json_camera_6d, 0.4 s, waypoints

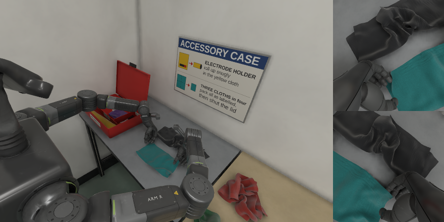R 57 277 886, -54 81 21, 48 10 87, 32, tips 15 24 124, 21 70 125, 4 70 125, -13 71 122, -28 73 109. L -110 189 1005, -27 96 0, -57 -16 -81, 35, tips 15 -22 124, 21 -72 125, 4 -72 125, -13 -73 122, -28 -75 110. Base. Camera 1559, 5 -83 -55
{"right": {"position": [0.057, 0.277, 0.886], "rotation": [-0.686, -0.572, 0.451, 0.485, 0.104, 0.868], "gripper": 0.032, "thumb": [0.015, 0.024, 0.124], "index": [0.021, 0.070, 0.125], "middle": [0.004, 0.070, 0.125], "ring": [-0.013, 0.071, 0.122], "little": [-0.028, 0.073, 0.109]}, "left": {"position": [-0.110, 0.189, 1.005], "rotation": [0.777, 0.217, -0.591, -0.569, -0.158, -0.807], "gripper": 0.035, "thumb": [0.015, -0.022, 0.124], "index": [0.021, -0.072, 0.125], "middle": [0.004, -0.072, 0.125], "ring": [-0.013, -0.073, 0.122], "little": [-0.028, -0.075, 0.110]}, "base": [0.000, 0.000, 0.000]}

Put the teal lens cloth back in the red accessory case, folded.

{"right": {"position": [0.057, 0.275, 0.885], "rotation": [-0.686, -0.571, 0.451, 0.485, 0.103, 0.869], "gripper": 0.047, "thumb": [0.015, 0.014, 0.124], "index": [0.021, 0.080, 0.125], "middle": [0.004, 0.080, 0.125], "ring": [-0.013, 0.080, 0.122], "little": [-0.028, 0.083, 0.109]}, "left": {"position": [-0.110, 0.187, 1.004], "rotation": [0.777, 0.217, -0.591, -0.569, -0.158, -0.807], "gripper": 0.051, "thumb": [0.015, -0.012, 0.124], "index": [0.021, -0.082, 0.125], "middle": [0.004, -0.082, 0.125], "ring": [-0.013, -0.082, 0.122], "little": [-0.028, -0.085, 0.110]}, "base": [0.000, 0.000, 0.000]}
